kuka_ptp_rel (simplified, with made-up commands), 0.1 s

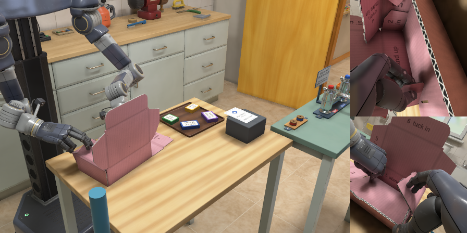R joints 88 -8 -59 113 51 -74 -43, 458 -182 85, 35 41 -84, 85 23 47, 75, tips 16 3 125, 24 94 125, 6 91 125, -10 40 66, -21 39 60. L joints 22 39 -75 86 11 -49 -21, 565 -15 29, 62 22 -75, -34 94 0, 0, tips 14 -36 124, 24 -49 125, 6 -46 123, -10 -43 56, -22 -42 51. Torso joints 559. Base. Camera 1304 -756 741, -53 70 -48, 79 61 1

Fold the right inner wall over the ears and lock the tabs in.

R: PTP_REL {A1 -0.13, A2 -0.67, A3 0.17, A4 -0.15, A5 -0.13, A6 0.62, A7 -0.94}
R: GRIP(57.9)
R: SET_thumb({thumb_x -0.5, thumb_y -2.8, thumb_z 0.0})
R: SET_index({index_x -0.3, index_y -2.6, index_z -0.2})
R: SET_middle({middle_x 0.0, middle_y -4.6, middle_z 0.0})
L: GRIP(0.6)
